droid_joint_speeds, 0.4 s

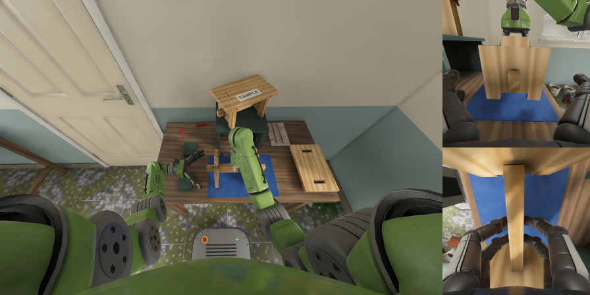R joints -18 -8 38 84 117 150 136, 451 -83 128, 1 -1 -100, 100 0 1, 17, tips 18 -17 145, 18 16 145, -18 16 145, -18 -17 146. L joints 21 8 19 38 136 -141 28, 445 89 123, 0 -100 2, -100 0 1, 126, tips 18 96 131, 18 -96 133, -18 -96 132, -18 96 132. Torso joints 779. Base. Camera 104 1 833, 55 -1 -83, -1 -100 0

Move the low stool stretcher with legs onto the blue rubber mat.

[0.03, 0.14, -0.29, 0.02, 0.27, -0.32, 0.23, 0.98, 0.000, 0.000, 0.000, 0.000, 0.000, 0.000, 0.000, 0.000, 0.000, 0.000, 0.000, 0.000, 0.01, 0.01, 0.00, -0.01, 0.01, -0.02, 0.01, 0.00, 0.000, 0.000, 0.000, 0.000, 0.000, 0.000, 0.000, 0.000, 0.000, 0.000, 0.000, 0.000, 0.000, 0.000, 0.000, 0.000]
